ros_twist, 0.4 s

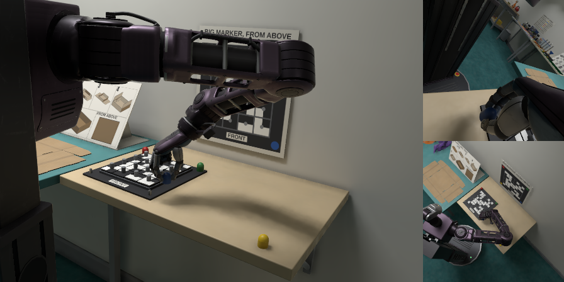R 296 -186 65, 0 0 -100, -38 93 0, 15, tips 13 25 104, 20 53 106, 5 53 105, -8 36 47, -18 35 43. Base. Camera -483 -465 404, 94 21 -28, 23 -97 6

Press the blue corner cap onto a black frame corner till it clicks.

twist: {linear: {x: 0.006, y: 0.094, z: -0.050}, angular: {x: 0.01, y: 0.00, z: 0.30}}
gripper: {position: 0.000}
thumb: {thumb_x: 0.000, thumb_y: 0.000, thumb_z: 0.000}
index: {index_x: 0.000, index_y: 0.000, index_z: 0.000}
middle: {middle_x: 0.000, middle_y: 0.000, middle_z: 0.000}
ring: {ring_x: 0.000, ring_y: 0.000, ring_z: 0.000}
little: {little_x: 0.000, little_y: 0.000, little_z: 0.000}
cmd_vel: {linear: {x: 0.000, y: 0.000}, angular: {z: 0.000}}
